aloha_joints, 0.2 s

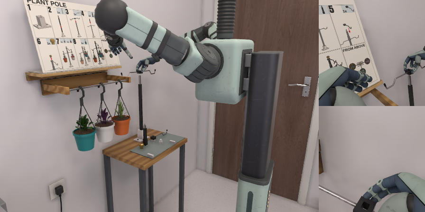R joints 133 43 23 84 -2 -21 -9, 635 -246 1171, 7 66 -75, 100 -9 2, 21, tips 12 23 104, 20 56 105, 5 56 106, -8 35 47. L joints 136 54 61 116 21 -10 -18, 493 63 1289, -3 -70 -72, -92 30 -24, 81, tips 13 10 103, 18 -89 104, 3 -89 105, -11 -90 102. Torso joints 840. Base. Camera -215 917 1333, 51 -82 -26, -85 -52 -1
[2.379, 0.946, 1.066, 2.028, 0.374, -0.175, -0.319, 1.00, 0.013, 0.010, 0.103, 0.018, -0.089, 0.104, 0.003, -0.089, 0.105, -0.011, -0.090, 0.102, 2.321, 0.750, 0.402, 1.464, -0.031, -0.375, -0.149, 0.26, 0.012, 0.023, 0.104, 0.020, 0.056, 0.105, 0.005, 0.056, 0.106, -0.008, 0.035, 0.047, 0.840, 0.000, 0.000, 0.000]

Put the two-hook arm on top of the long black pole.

[2.376, 0.944, 1.065, 2.025, 0.372, -0.177, -0.320, 1.00, 0.013, 0.010, 0.103, 0.018, -0.089, 0.104, 0.003, -0.089, 0.105, -0.011, -0.090, 0.102, 2.317, 0.743, 0.399, 1.459, -0.028, -0.374, -0.152, 0.08, 0.014, 0.035, 0.100, 0.019, 0.049, 0.103, 0.005, 0.049, 0.103, -0.008, 0.035, 0.047, 0.840, 0.000, 0.000, 0.000]
